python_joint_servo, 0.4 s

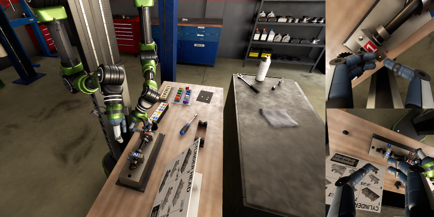R joints -7 -7 125 -26 -87 -144, 448 -221 1109, 0 0 -100, -82 57 0, 35, tips 0 -27 146, 12 25 147, -12 25 147. L joints -37 -6 92 39 -74 104, 330 -52 920, 0 0 -100, -29 -96 0, 14, tips 0 16 129, 12 -15 131, -12 -15 131. Torso joints 838. Base. Camera 907 -402 1599, -59 52 -62, 68 73 -2
right.servo_j([-0.130, -0.122, 2.189, -0.447, -1.518, -2.505])
right.gripper.move(0.035)
right.move_thumb(0.000, -0.027, 0.146)
right.move_index(0.012, 0.025, 0.147)
right.move_middle(-0.012, 0.025, 0.147)
left.servo_j([-0.652, -0.101, 1.606, 0.675, -1.296, 1.809])
left.gripper.move(0.014)
left.move_thumb(0.000, 0.016, 0.129)
left.move_index(0.012, -0.015, 0.131)
left.move_middle(-0.012, -0.015, 0.131)
torso.move(0.838)
base.move(0.000, 0.000, 0.000)

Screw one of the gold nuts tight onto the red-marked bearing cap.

left.servo_j([-0.650, -0.102, 1.605, 0.678, -1.295, 1.799])
left.gripper.move(0.006)
left.move_thumb(0.000, 0.012, 0.129)
left.move_index(0.012, -0.010, 0.131)
left.move_middle(-0.012, -0.010, 0.131)
